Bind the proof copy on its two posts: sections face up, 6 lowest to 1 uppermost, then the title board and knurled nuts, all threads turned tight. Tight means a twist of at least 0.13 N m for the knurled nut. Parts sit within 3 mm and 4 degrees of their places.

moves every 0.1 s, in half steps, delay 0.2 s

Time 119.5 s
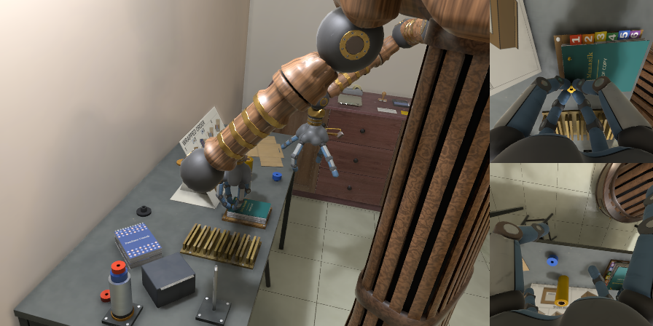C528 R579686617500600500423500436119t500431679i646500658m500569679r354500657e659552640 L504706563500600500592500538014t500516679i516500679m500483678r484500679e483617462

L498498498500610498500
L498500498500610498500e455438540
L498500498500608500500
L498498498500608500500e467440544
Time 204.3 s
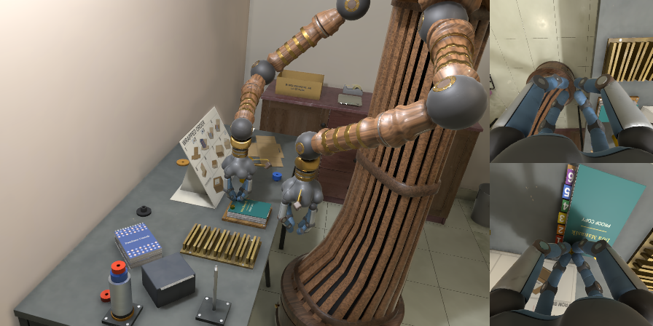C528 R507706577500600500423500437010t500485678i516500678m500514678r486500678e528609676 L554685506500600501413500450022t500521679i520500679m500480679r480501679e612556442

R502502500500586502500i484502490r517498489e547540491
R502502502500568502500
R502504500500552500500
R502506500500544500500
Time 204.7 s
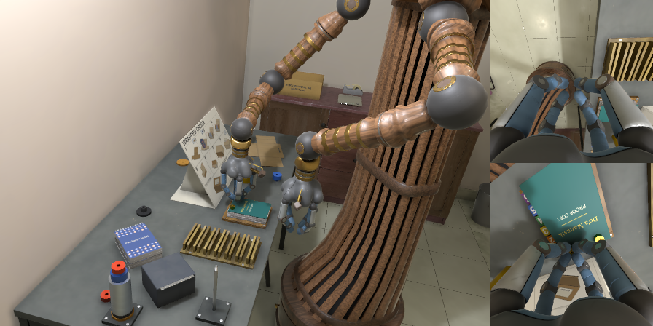C528 R507706577500600500400500497010t500485678i515499678m500514678r486500678e539618676 L555685506500600501413500450022t500521679i520500679m500480679r480501679e612556442

R502506500500552502500e529522489
R502506500500564502500
R502506500500570502500
R502506500498572500500e542528482
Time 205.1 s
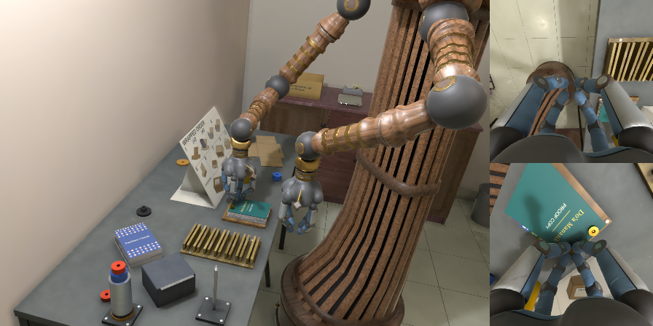C528 R507707577500600500406500535010t500484678i515500678m500514678r486500678e545623674 L555685506500600501413500450022t500521679i520500679m500480679r480501679e612556442

R502506500498574500500i484504491m497482489r517497490
R502506500500574502500e539524479
R502506500500574502500i484505491r516495491
R500506502500574500500
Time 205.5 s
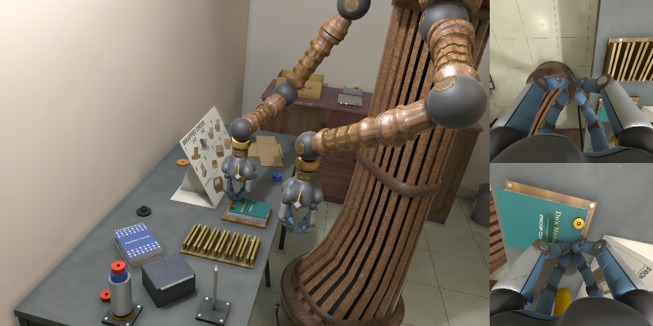C528 R507707577500600500437501577010t500485678i516498678m502515679r486502678e554629671 L555685506500600501413500450022t500521679i520500679m500480679r480501679e612556442

R500506502500574500500i484506491m494481489r516494491e531516476
R500506502500572502500
R500506502500550502500i484508491m493481488r516492491
R502506502500522500500
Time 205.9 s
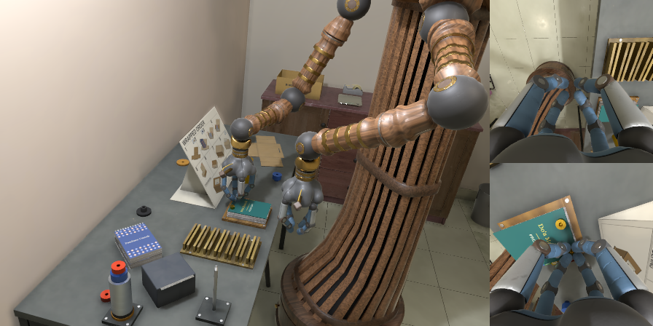C528 R507706577500600500484500599011t500485678i516498678m503515679r486503678e562634666 L555685506500600501413500450022t500521679i520500679m500480679r480501679e612556442

Ri484509491m491481488r516489491
hold
R502498502500500500500t501512493i483510491r515488491
hold
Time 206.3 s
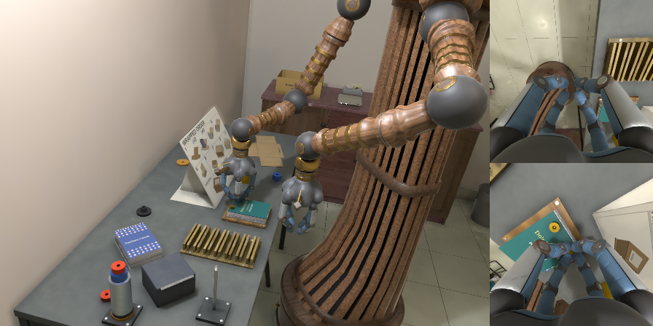C528 R507706577500600500499500600011t500485678i516498678m503515679r486504678e566635664 L555685506500600501413500450022t500521679i520500679m500480679r480501679e612556442

Rt501510494i485510492m491483490r513489492
Rt501506497i491507495m493489494r508492496
R502498502500500500500t501504498i494505497m494492496r505493498
hold
Rt501505497i493506496
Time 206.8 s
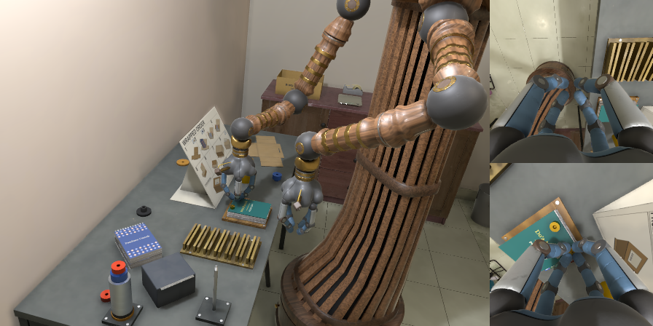C528 R507706577500600500498500600011t500485678i516499679m502515679r486503678e566635664 L554685506500600501413500450022t500521679i520500679m500480679r480501679e612556442

Rt501505497r506493496
Rt501505497
Rt501503499i496503498m497495498r503496498
Rt500501500i499500500m500499500r500500501
Rt500499500i501500500m500501500r499500501
Rt500498500i502501500m499501500r499499500
Rt500498499m499502499r498499499
Rt500497500i503501500m499503500r497499500
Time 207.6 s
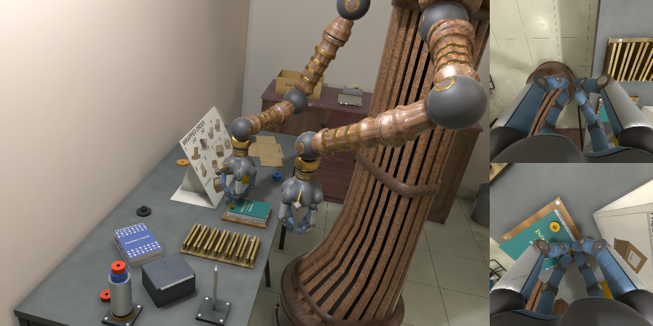C528 R507706577500600500498500600015t500483679i518497679m503517680r484504679e565635664 L555685506500600501413500450022t500521679i520500679m500480679r480501679e612556442

Rt500497500i504500500m499504500r495499500
Ri503500500r495499500
Ri501501500m499502500r497498500
Rt500499500
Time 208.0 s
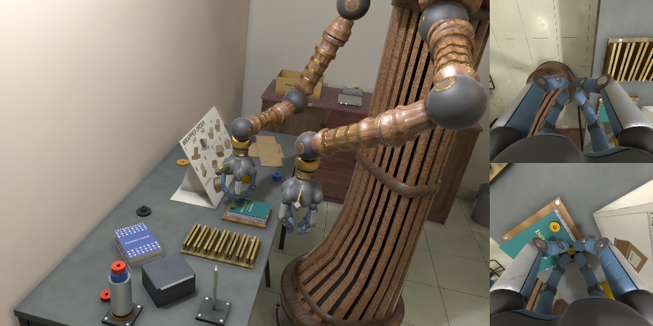C528 R508706577500600500498500600021t500480679i521498679m502520679r481503679e566635664 L554685506500600501413500450022t500521679i520500679m500480679r480501679e612556442

R502494502500502500500i500501500r499498500
R502484502500504502500i500501500m499500499
R508460510500498502500t500495500i505501500m499505499r495499500
R522424525500484500500t500494500i506501500m499506500r494500500e509502518
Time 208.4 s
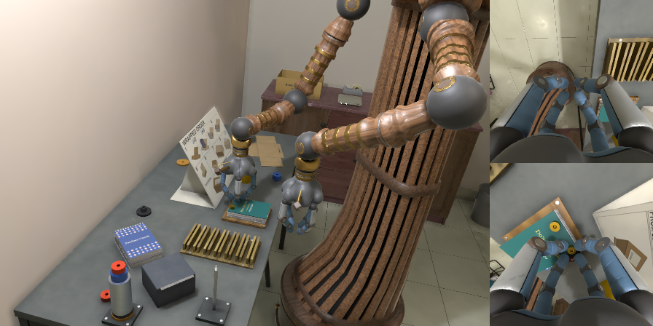C528 R508705577500600500499500600023t500478679i522499679m501522679r479501679e566635664 L554685506500600501413500450022t500521679i520500679m500480679r480501679e612556442

R535396538500476500500i505500500e513504527
R544388547500472500500e515504529
R545402552502470498500e515504527
R545432550502470498500e515502527
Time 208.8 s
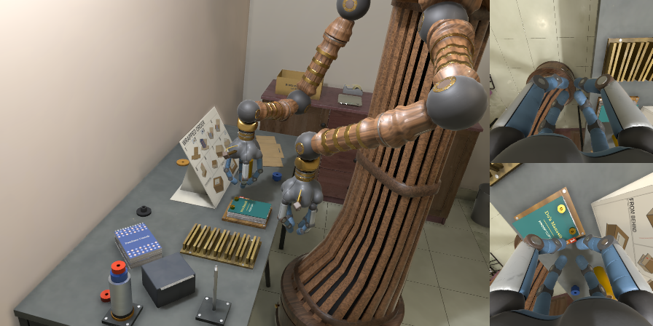C528 R513688582499600499487501599034t500473679i527500679m500527679r473500678e570637668 L554685506500600501413500450022t500521679i520500679m500480679r480501679e612556442

R537464540502476498500
R522486525503484496500
R510498512503492496500
hold
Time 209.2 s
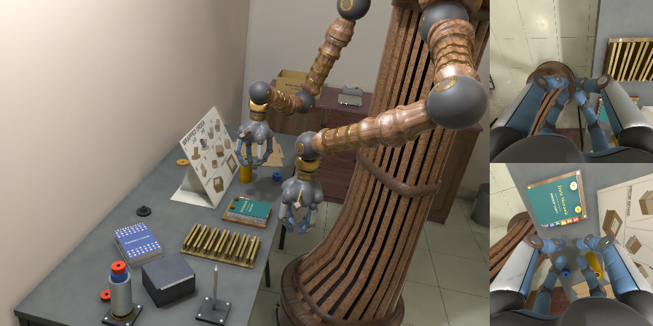C528 R521675591499600499468501595035t500473679i527500679m500527679r473500679e576638674 L555685506500600501413500450022t500521679i520500679m500480679r480501679e612556442

hold
hold
R503498505
hold
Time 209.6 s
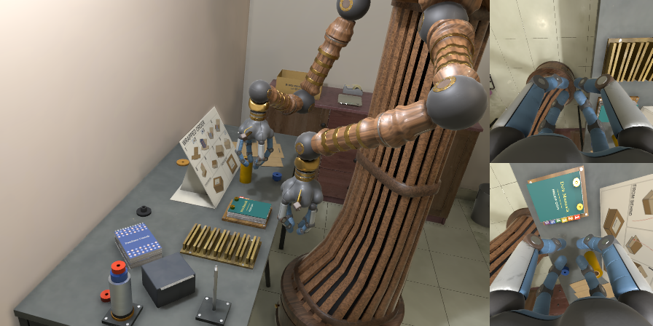C528 R521675592500600500466500594035t500473679i527500679m500527679r473500679e575638675 L554685506500600501413500450022t500521679i520500679m500480679r480501679e612556442

hold
hold
hold
hold
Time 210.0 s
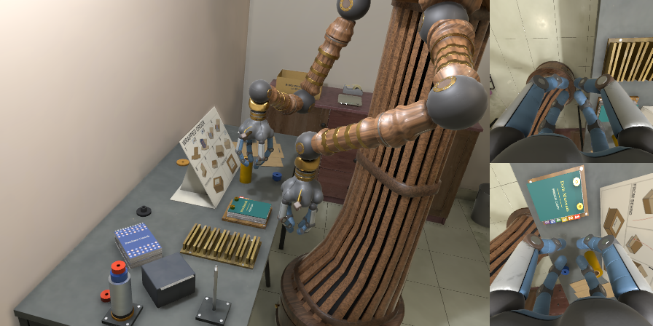C528 R521675592500600500466500594035t500473679i527500679m500527679r473500679e575638675 L555685506500600501413500450022t500521679i520500679m500480679r480501679e612556442

hold
hold
hold
hold
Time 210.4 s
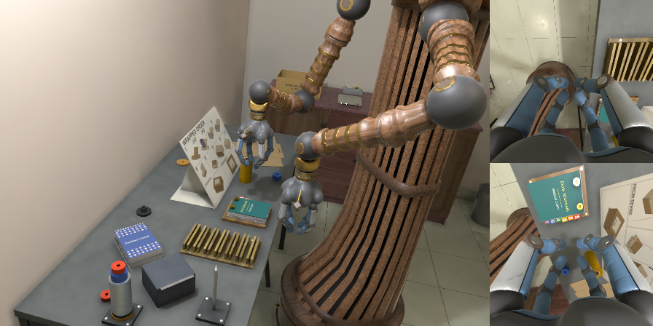C528 R521675592500600500466500594035t500473679i527500679m500527679r473500679e575638675 L554685506500600501413500450022t500521679i520500679m500480679r480501679e612556442

hold
hold
hold
hold
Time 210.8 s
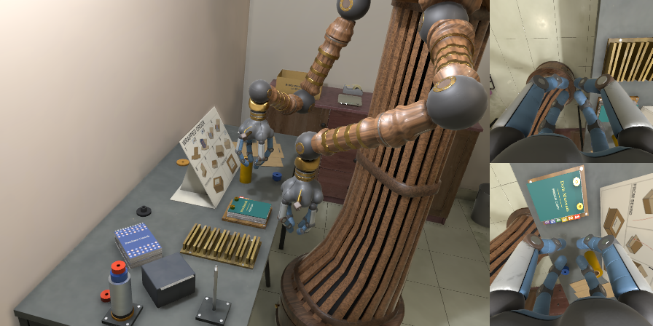C528 R521675592500600500466500594035t500473679i527500679m500527679r473500679e575638675 L554685506500600501413500450022t500521679i520500679m500480679r480501679e612556442

done
